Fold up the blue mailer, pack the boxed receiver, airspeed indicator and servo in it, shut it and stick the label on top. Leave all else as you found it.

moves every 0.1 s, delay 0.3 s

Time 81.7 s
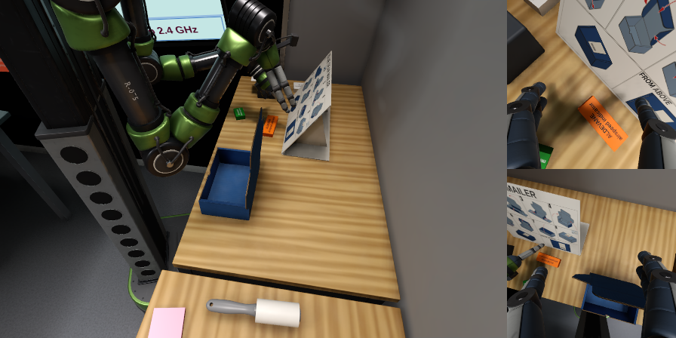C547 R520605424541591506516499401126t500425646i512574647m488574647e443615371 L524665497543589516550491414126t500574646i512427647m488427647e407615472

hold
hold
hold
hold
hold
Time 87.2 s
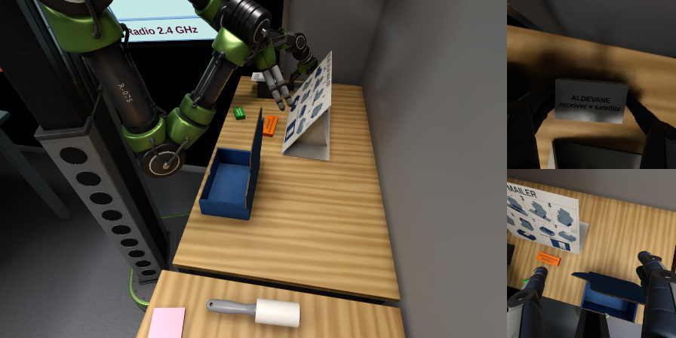C547 R517604422542591507516500401126t500425646i512574647m488574647e443615371 L561682553501598517600500493098t500559646i512444647m488444647e475589507

Lt500497500i500504500m500504500
Lt500501500i500499500m500499500
Lt500497500i500502500m500502500
Lt500493500i500505500m500505500
Lt500491500i500507500m500507500
hold
L498498498t500490500i500509500m500509500
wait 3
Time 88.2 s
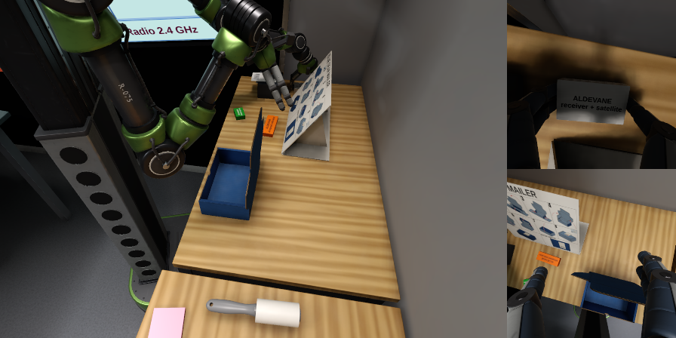C547 R517604422542591507516500401126t500425646i512574647m488574647e443615371 L561682553501599517600500493090t500555645i512448647m488448647e475589507

hold
L498483499500500499500
L496468498500500498500
L489454495500501495500
L481447491500501491500
L472444486500502487500
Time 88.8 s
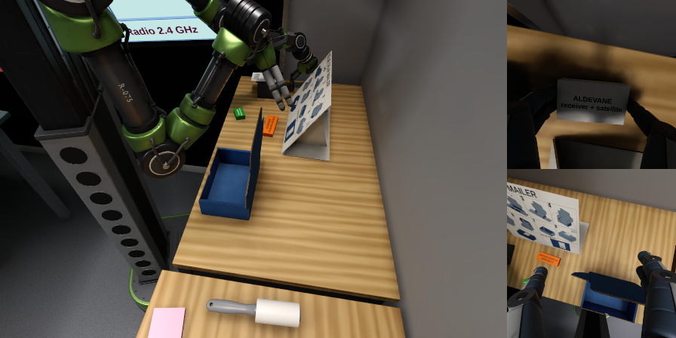C547 R517604422542591507516500401126t500425646i512574647m488574647e443615371 L561680553501599517600500493089t500555645i512448647m488448646e474590507

L465442480500503484500
L460445473500506483500
L457450467500508482500
L457461458500510484500
L458472450500512487500
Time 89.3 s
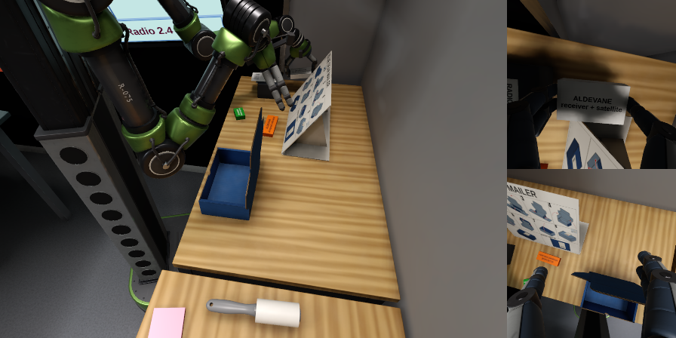C547 R517604422542591507516500401126t500425646i512574647m488574647e443615371 L553659549517597517598485490089t500555645i512448647m488448646e454605498

L461486443500514492500
L465499438500516496500
L470510436500517500500
L473518435500518502500
L476523436501518504500
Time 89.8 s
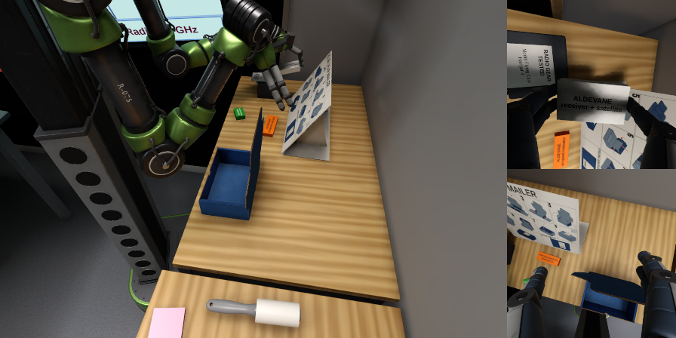C547 R517604422542591507516500401126t500425646i512574647m488574647e444615371 L536646531537592512591467475089t500555645i512448647m488448646e430614484

L477526436501518505500
L477527437501518506500
L477527437501519507500
L476526437502520508500
L475525438502520508500
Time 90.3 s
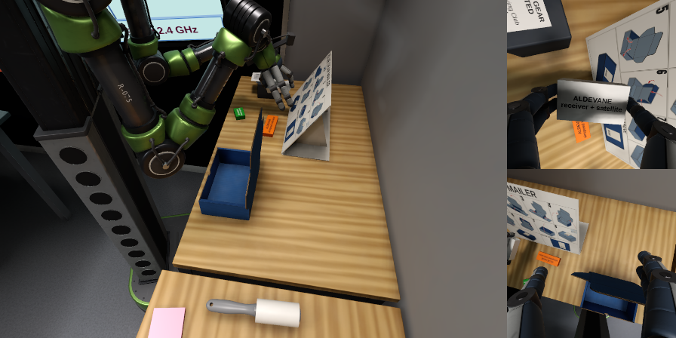C547 R517604421542591507516500401126t500425646i512574647m488574647e444615371 L525655502535594504583472451089t500555645i512448647m488448646e412615474

L471522438502521507500
L467517439502522507500
L462508441502523506500
L457499443502524505500
L454489446502524504500
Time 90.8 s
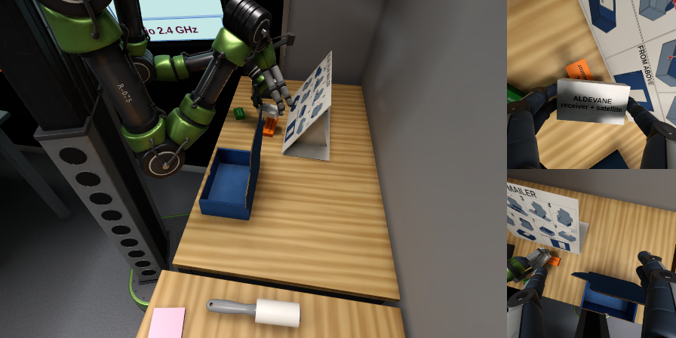C547 R517604421542591507516500401126t500425646i512574647m488574647e444615371 L515665479526597500570481431089t500555645i512448647m488448646e405615473

L453482448503524503500
L455478448503524502500
L459478445503524501500
L464481441503524500500
L469485437503523500500
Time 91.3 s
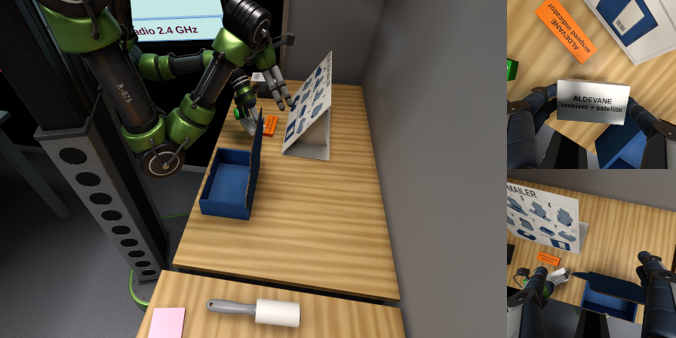C547 R517604421542591507516500401126t500425646i512574647m488574647e444615371 L497663457519598497544488411089t500555645i512448647m488448646e394613475

L473489434504522500500
L477493431504521500500
L480496429504521500500
L483499429503520500500
L486503436503518500500
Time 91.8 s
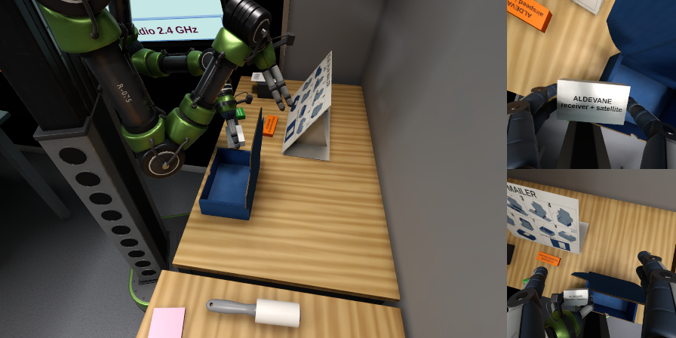C547 R517604421542591507516500401126t500425646i512574647m488574647e444615371 L483657430518598497510495401089t500555645i512448647m488448646e394612487

L488508445502515500500
L492508462502510500500
L495506478
L497502491
L498500498499501500500
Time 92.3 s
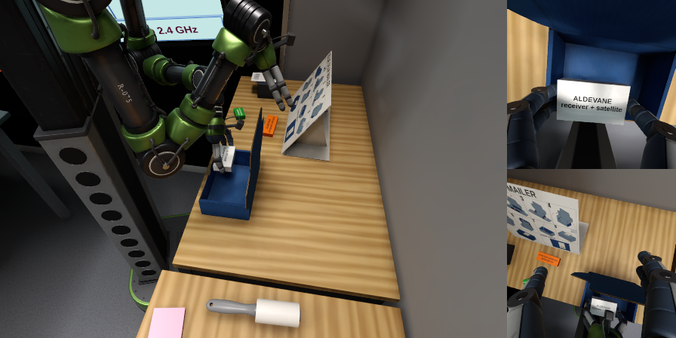C547 R517604421542591507516500401126t500425646i512574647m488574647e444615371 L477658408518598498488500401089t500555645i512448647m488448646e406614486

hold
hold
hold
hold
hold
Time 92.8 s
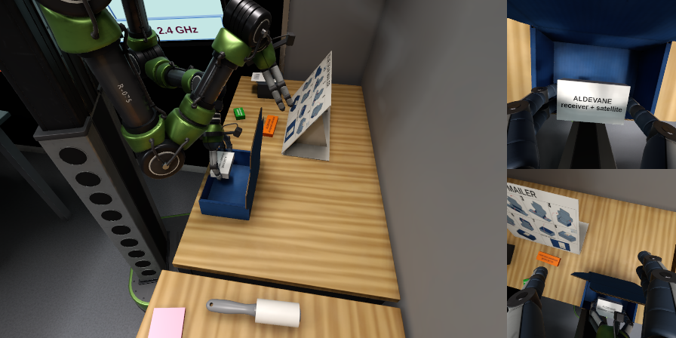C547 R517604421542591507516500401126t500425646i512574647m488574647e444615371 L476659404517598497485500401089t500555645i512448646m488448646e409615484

L500500500
L500501501
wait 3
L498515499
L497531499
L497546499
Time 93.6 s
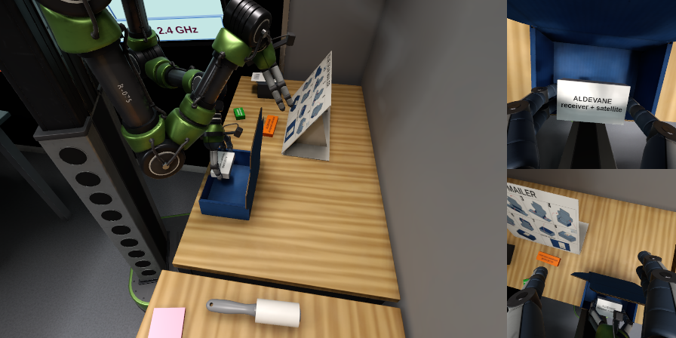C547 R517604421542591507516500401126t500425646i512574647m488574647e444615371 L477659404517598497485500401089t500555645i512448646m488448646e409615484

L498550499
L499546500
L499537500
L499523500500500500500
hold
